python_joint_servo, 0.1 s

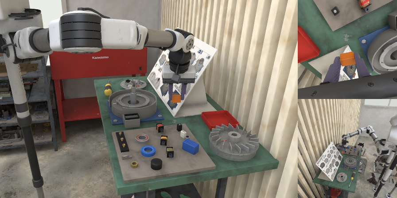R joints 50 107 -100 103 -67 67 135, 748 48 90, 1 22 -97, -100 -2 -2, 33. Torso joints 664. Base. Camera 636 -888 519, 1 90 -43, 100 0 2
arm.servo_j([0.881, 1.861, -1.745, 1.789, -1.168, 1.171, 2.354])
arm.gripper.move(0.033)
torso.move(0.664)
base.move(0.000, 0.000, 0.000)

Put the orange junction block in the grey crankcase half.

arm.servo_j([0.868, 1.846, -1.690, 1.789, -1.129, 1.276, 2.068])
arm.gripper.move(0.000)
